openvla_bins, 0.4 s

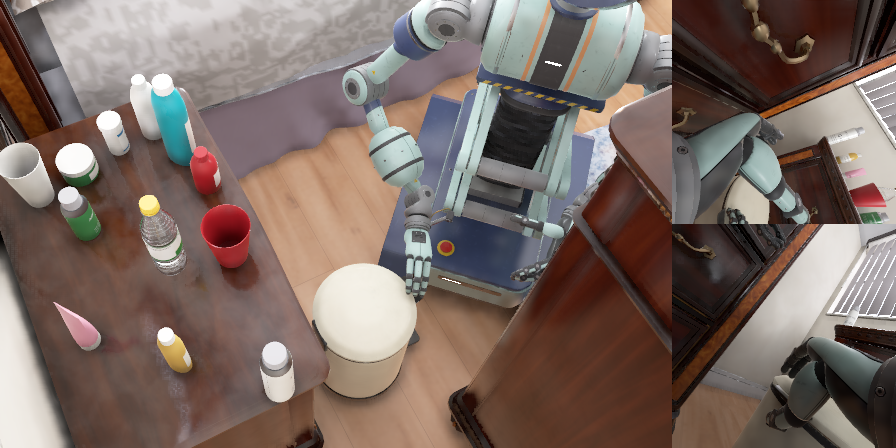R 201 151 1813, -9 97 23, -5 23 -97, 60, tips 15 9 124, 21 84 126, 4 84 125, -12 85 122. L 375 46 1543, -99 -2 -10, -1 -97 23, 96, tips 15 12 123, 21 -106 124, 4 -106 125, -13 -107 122. Camera 2029, 2 -47 -88

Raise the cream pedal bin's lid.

117 122 89 128 130 132 160 128 128 128 128 128 128 128 128 128 128 128 128 128 128 128 128 128 128 255 128 128 128 128 128 128 128 128 128 128 128 128
